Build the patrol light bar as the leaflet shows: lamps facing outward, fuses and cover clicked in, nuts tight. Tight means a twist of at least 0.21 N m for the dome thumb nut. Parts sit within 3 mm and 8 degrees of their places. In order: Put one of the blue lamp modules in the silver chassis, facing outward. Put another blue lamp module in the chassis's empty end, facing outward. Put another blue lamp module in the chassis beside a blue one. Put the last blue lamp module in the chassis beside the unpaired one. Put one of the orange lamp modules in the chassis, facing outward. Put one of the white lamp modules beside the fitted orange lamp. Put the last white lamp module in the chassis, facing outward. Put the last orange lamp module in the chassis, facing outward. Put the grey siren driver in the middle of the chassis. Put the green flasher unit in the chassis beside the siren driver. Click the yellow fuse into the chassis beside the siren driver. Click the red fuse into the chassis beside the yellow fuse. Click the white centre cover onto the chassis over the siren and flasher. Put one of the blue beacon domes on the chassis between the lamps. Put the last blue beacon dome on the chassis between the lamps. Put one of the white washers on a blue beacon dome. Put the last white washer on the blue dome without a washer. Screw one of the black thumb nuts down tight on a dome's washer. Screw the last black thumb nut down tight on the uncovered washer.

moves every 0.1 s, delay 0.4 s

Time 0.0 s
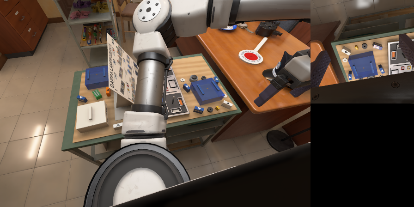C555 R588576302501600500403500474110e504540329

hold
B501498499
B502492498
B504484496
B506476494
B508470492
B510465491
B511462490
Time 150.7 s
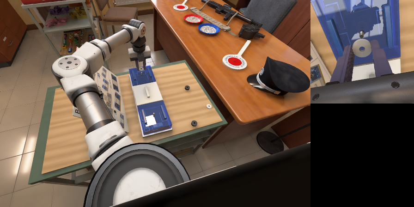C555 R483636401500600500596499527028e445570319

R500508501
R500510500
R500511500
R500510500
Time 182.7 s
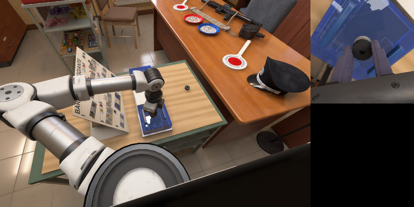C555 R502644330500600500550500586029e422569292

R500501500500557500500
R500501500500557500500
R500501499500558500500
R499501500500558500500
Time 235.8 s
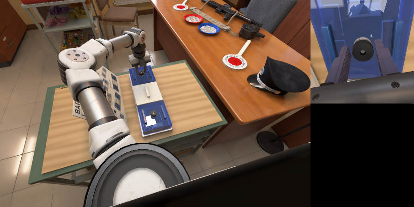C555 R482645403501600500580499560039e449565321

R500500500500492500500
hold
R500500500500503500500
R500500500500517500500
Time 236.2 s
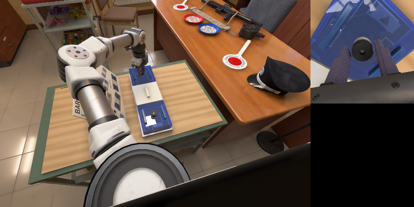C555 R482645402501600500534499594039e450563321

R500500500500533500500
R500500500500547501500
R500500500500556500500
R500500500500559500500
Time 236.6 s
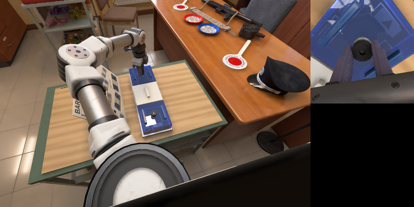C555 R482645403501600500531499595029e450563321

R500500499500560500500
R500500499500560500500
R500500499500560500500
R500500499500560500500
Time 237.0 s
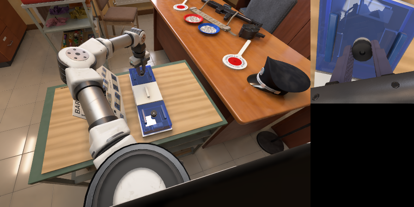C555 R483645403501600500585499553029e449566321

R500500499500560500500
R499500499500560500500
R499500499500560500500
R499500500500560500500
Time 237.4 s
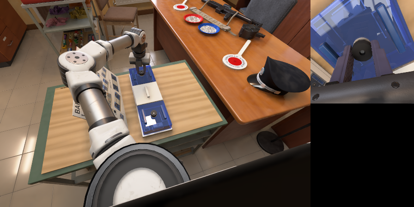C555 R483645403501600500596499471029e448568320

R499500500500558500500
R499500500500552500500
R499500500500545500500
R499500500500538500500
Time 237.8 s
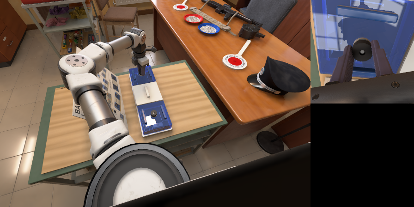C555 R483645402501600500540500408029e448571320

R499500500500533500500
R499500500500528500500
R499500501500524500500
R499500501500519500500
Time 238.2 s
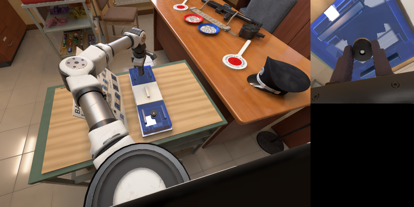C555 R483645402501600500471500404029e447572320

R499500501500515500500
R499500501500510500500
hold
hold
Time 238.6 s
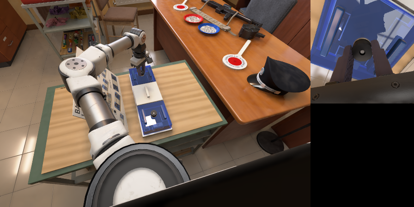C555 R483645402501600500438501422029e447573320

R499500501500502500515
hold
hold
hold
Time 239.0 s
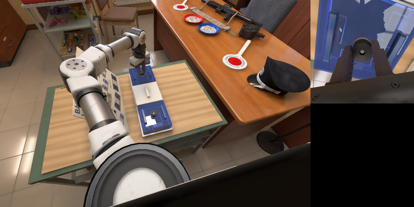C555 R483645402501600500430501428029e447573320

hold
hold
hold
hold
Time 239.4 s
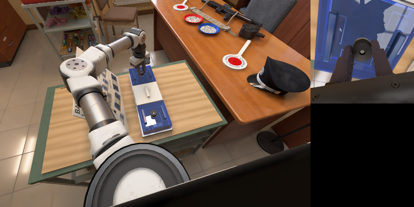C555 R482645403501600500430501429039e447573320

hold
R501493500
R500484500500499500526
R500470500
R500458499
R500452500
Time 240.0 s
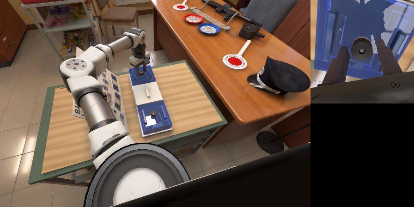C555 R482645403501600500429501429044e447572320

R500453500
R500464500
R500477500
R500490500
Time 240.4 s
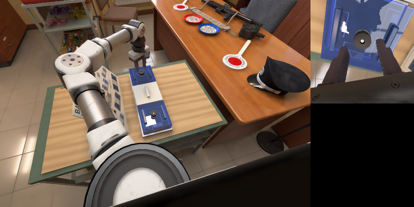C555 R483632402501600500430501429052e447565319

R500497500
hold
hold
hold
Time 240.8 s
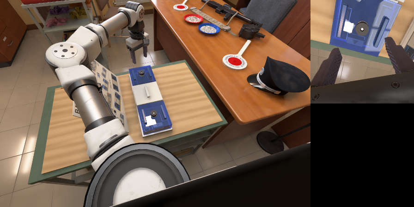C555 R482618402501600500430501429070e448559319

hold
hold
hold
hold
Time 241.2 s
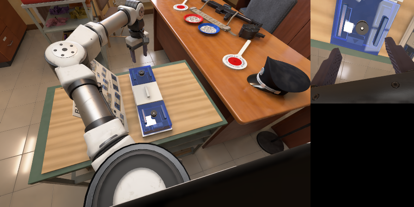C555 R482618402501600500430501429070e448559319

hold
hold
hold
hold
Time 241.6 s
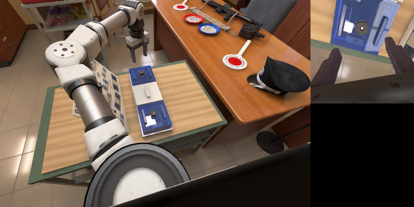C555 R482618402501600500430501429070e448559319

done
